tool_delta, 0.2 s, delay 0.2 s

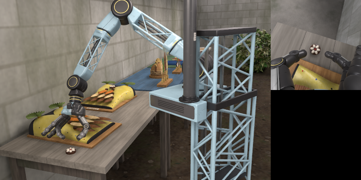R -337 532 1188, -8 84 -54, -99 -3 10, 55, tips 0 -40 164, 30 125 157, 0 38 165, -30 123 159. Base. Camera 1399, -1 25 97, 100 4 0

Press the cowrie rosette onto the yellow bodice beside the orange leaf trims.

R493499544501500499499t500501499i500500500m500500500r500503497 B500500500
